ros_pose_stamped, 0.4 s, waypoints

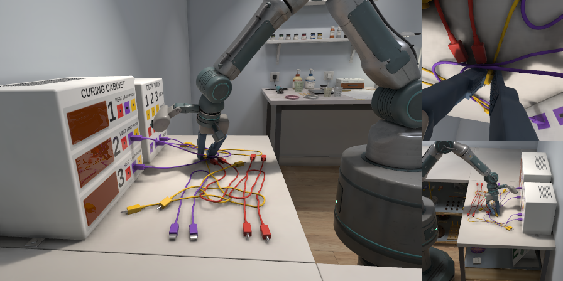R 566 212 17, 30 -23 -92, 78 61 10, 12. Base. Camera 164 904 314, 45 -84 -30, -88 -47 -3
pose: {position: {x: 0.5664, y: 0.2124, z: 0.0167}, orientation: {x: 0.438, y: 0.878, z: -0.038, w: 0.191}}
gripper: {position: 0.0117}
base: {forward: 0.0000, left: 0.0000, turn_left: 0.000}

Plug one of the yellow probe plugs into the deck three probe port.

pose: {position: {x: 0.5664, y: 0.2127, z: 0.0244}, orientation: {x: 0.438, y: 0.878, z: -0.038, w: 0.191}}
gripper: {position: 0.0005}
base: {forward: 0.0001, left: 0.0000, turn_left: 0.000}
